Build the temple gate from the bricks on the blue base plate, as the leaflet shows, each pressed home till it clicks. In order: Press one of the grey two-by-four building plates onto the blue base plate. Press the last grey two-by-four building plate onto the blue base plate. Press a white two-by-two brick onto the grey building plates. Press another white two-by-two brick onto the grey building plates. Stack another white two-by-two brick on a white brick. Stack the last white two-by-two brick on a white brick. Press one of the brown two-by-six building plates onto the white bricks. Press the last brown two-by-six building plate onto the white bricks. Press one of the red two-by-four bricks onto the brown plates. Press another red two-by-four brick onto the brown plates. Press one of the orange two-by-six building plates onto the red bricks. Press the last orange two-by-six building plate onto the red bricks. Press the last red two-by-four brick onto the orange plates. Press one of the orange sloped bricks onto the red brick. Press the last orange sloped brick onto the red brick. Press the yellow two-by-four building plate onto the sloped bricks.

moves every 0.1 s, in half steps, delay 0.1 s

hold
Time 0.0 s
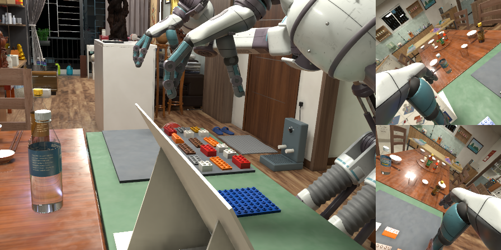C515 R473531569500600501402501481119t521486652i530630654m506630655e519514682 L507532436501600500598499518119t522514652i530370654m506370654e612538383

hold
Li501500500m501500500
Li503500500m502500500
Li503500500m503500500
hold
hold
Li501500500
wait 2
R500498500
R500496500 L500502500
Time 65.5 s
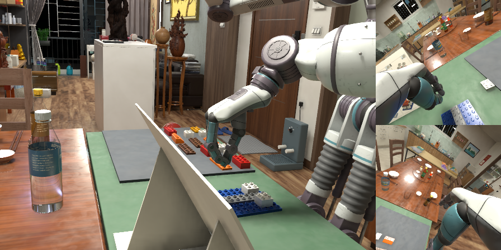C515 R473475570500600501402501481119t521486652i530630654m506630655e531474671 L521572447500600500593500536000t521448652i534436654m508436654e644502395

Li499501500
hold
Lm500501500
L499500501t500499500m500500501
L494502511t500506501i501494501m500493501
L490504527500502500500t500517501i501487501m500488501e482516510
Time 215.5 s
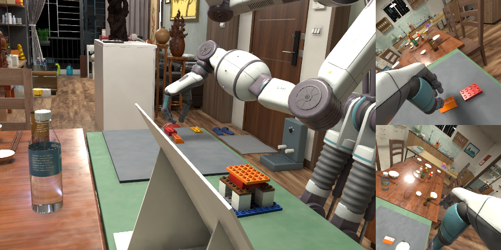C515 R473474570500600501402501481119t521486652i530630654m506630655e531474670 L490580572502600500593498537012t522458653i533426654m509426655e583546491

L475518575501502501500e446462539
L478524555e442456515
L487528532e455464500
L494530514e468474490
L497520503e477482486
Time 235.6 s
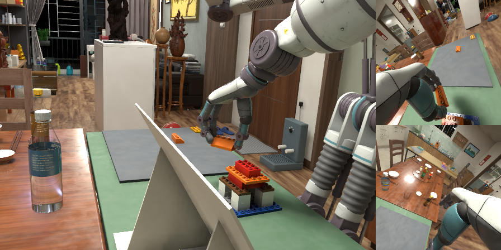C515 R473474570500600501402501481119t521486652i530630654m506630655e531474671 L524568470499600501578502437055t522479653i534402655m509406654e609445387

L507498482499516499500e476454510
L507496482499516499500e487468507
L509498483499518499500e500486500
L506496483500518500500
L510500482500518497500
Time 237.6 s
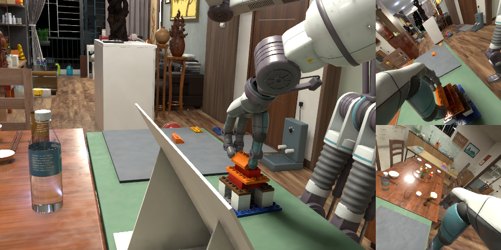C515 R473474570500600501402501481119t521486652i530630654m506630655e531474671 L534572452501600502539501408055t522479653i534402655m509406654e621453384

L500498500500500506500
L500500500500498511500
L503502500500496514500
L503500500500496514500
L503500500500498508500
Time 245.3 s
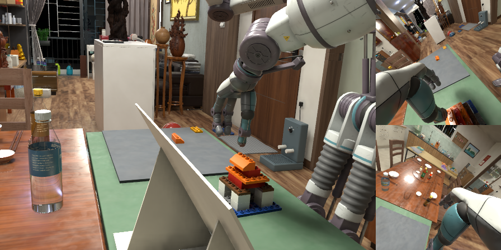C515 R473474569500600501402500481119t521486652i530630654m506630655e531473671 L527563469500600500541500409068t521486653i533398655m509398654e614450386

L465516599500504500500e401500536
L460518602500504500500e396500543
L463520602501504501500e401508550
L464516603501504501500e416526549
L467518603501504501500
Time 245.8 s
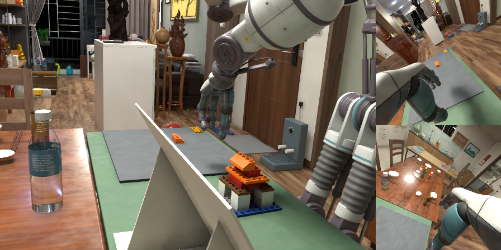C515 R473474570500600501402501481119t521486652i530630654m506630655e531474670 L518567494500600500538500408068t521486654i533398655m509398654e589450396

L467522603501504501500
L463520602501504501500e415518565
L463520604501504501500e416516572
L464522603501504501500e422520574
L464520603501504501500e427522577
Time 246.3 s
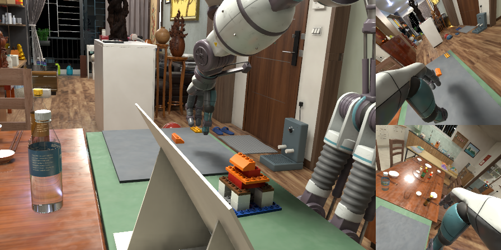C515 R473474570500600501402501481119t521486652i530630654m506630655e531474670 L509572521501600501535500406068t521486654i533398655m509398654e567457412

L464520600501504501500e432524579
L465520602501504501500e436526580
L464520600501504501500e443528582
L463520602500504503500e449528585
L463520596500504503500e454528585
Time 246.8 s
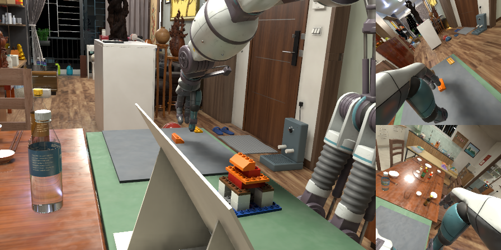C515 R473474570500600501402501481119t521486652i530630654m506630655e531474670 L499577548501600501531501405068t521486654i533398655m509398654e550463433

L470524589501504501500e461532580
L473526575e471532568
L478530558501502501500e480532556
L487534535
L493534516
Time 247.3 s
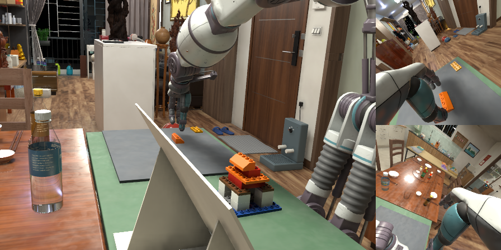C515 R473474570500600501402501481119t521486652i530630654m506630655e531474671 L492584568500600502528501404068t521486654i533398655m509397654e540471453

L497524506
L497514500
L500506500
hold
hold
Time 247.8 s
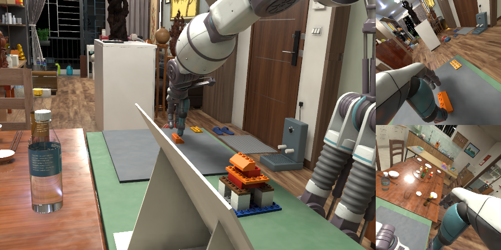C515 R473474570500600501402500481119t521486652i530630654m506630655e531474671 L491588569500600502528502404068t521486654i533398655m509397654e540475456

hold
L503502494
L506504492
L504508493
L503514497
L500522500
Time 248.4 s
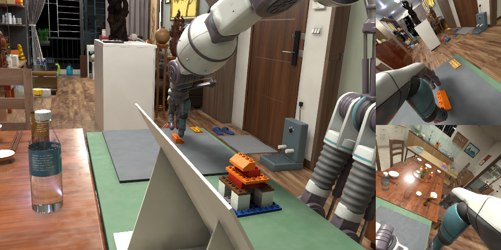C515 R473474570500600501402501481119t521486652i530630654m506630655e531474671 L492589568500600502528502404068t521486654i533398655m509397654e540476455

L499526501
L499524501e500512508
L500520500
L499512499
L501508499
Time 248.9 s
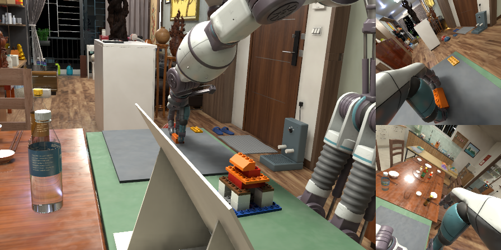C515 R473474570500600501402501481119t521486652i530630654m506630655e531474671 L492594568500600502528502404068t521486654i533398655m509397654e541479457

hold
hold
hold
Lt501497500i500503500m500504500
Lt501496500i500505500m500505500
Lt500496500i500505500m500505500
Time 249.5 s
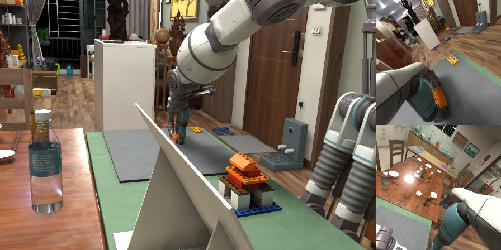C515 R473474570500600501402501481119t521486652i530630654m506630655e531474671 L492596568500600502528502404065t521484654i533399655m509400655e541480457

Lt500496500i500505500m500505500
Lt500500499i500501500m500501500
Lt501490499i500504500m499504499
Lt501480497i499508499m499508498
Lt502473496i499512498m499512497
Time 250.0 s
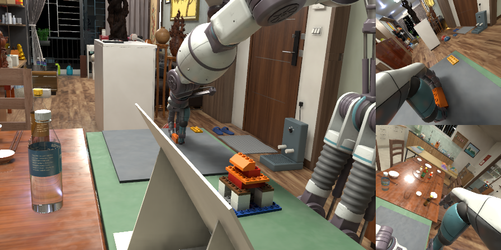C515 R473474570500600501402501481119t521486652i530630654m506630655e531474671 L492596568500600502528502404059t522483653i534403655m509403655e541480457

L500496500
L500486500t502473496i499514498m500514497
L500470500t501474495
L500454497t500475495m500519496e494462489
L509448483
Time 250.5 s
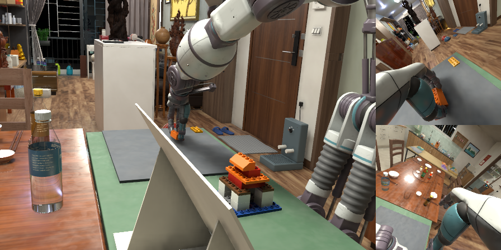C515 R473474570500600501402501481119t521486652i530630654m506630655e531474671 L492591568500600502528502404053t522479653i534409654m508401655e541478456

L517448461
L532460435500498500500
L537466413e534462415
L543474401501498499500e544464411
L546478398500498497500
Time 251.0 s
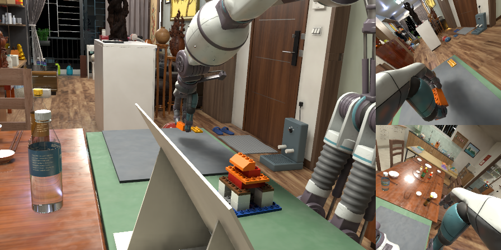C515 R473474570500600501402501481119t521486652i530630654m506630655e531474671 L499580553498600502529502404053t522479653i534409654m508402655e545467442

L546480398499496499500
L544480400e563474416
L546482398500498497500e566472418
L543480398500496497500e571472421
L546482398t499475495m501519495e578478423
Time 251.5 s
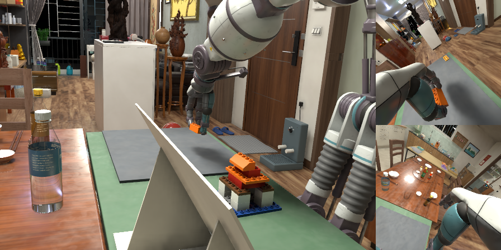C515 R473474570500600501402500481119t521486652i530630654m506630655e531474671 L510575527499600502532502405053t522479653i534409654m508402655e561459419

L546482398499498499500e583480427
L546480398499498499500e588482430
L543480398500496497500e594484433
L545480397500496497500e599488438
L545482397e604490443
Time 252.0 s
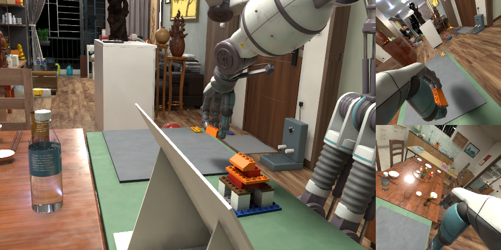C515 R473474570500600501402501481119t521486652i530630654m506630655e531474671 L522569501499600502535502406053t522479653i534409654m509402655e583454400

L545480397499498499500e606492448
L543480398499496499500e609494454
L543480398e611494461
L543482398499498499500e606492468
L542488406500498497500e596494475
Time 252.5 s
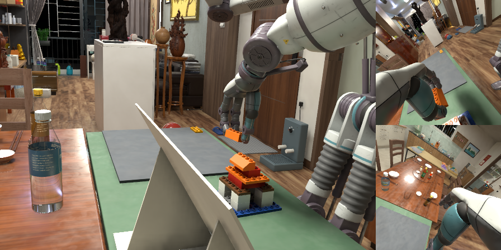C515 R473474570500600501402500481119t521486652i530630654m506630655e531474671 L534564474499600502537502407053t522479653i534409654m509402655e612452387

L536496417500498497500e581500482
L526508432e559502489
L519526453e530506496
L509536475e503508500
L503538489
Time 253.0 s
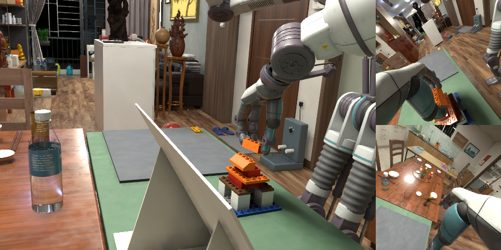C515 R473474570500600501402500481119t521486652i530630654m506630655e531474671 L542566457500600502538502408053t522479653i534409654m509402655e631452382

L499530499
L499518501
L500508500
hold
hold
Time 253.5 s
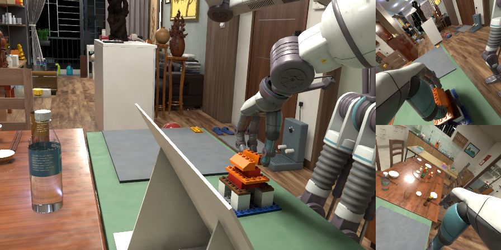C515 R473474570500600501402501481119t521486652i530630654m506630655e531474671 L542571456500600502538502408053t522479653i534409654m509402655e628454383

hold
hold
L497502497506502494500
L496504493511506486500
L493504493516508482500
L493502493517508483500
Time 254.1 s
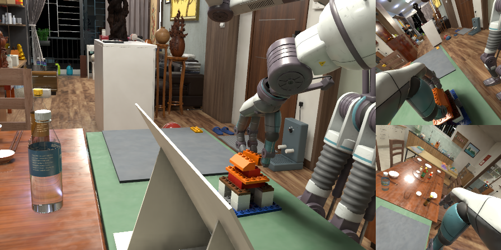C515 R473474570500600501402500481119t521486652i530630654m506630655e531474671 L542572456505600505537503407053t522479653i534409654m509402655e627455383

L494498497511506489500
hold
hold
hold
L500500500
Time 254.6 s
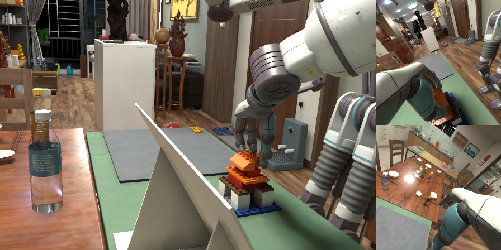C515 R473474570500600501402501481119t521486652i530630654m506630655e531474671 L541572455513598513533508406053t522479653i534409654m509402655e623458384

hold
hold
hold
L499500499
L497500497
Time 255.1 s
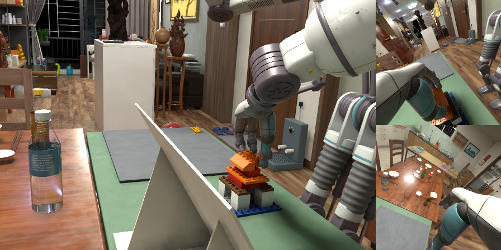C515 R473474570500600501402501481119t521486652i530630654m506630655e531474671 L541572455513598513533508406053t522479653i534409654m509402655e623458384

L496502499500498500500
hold
L499504499
L501504499
L500506500
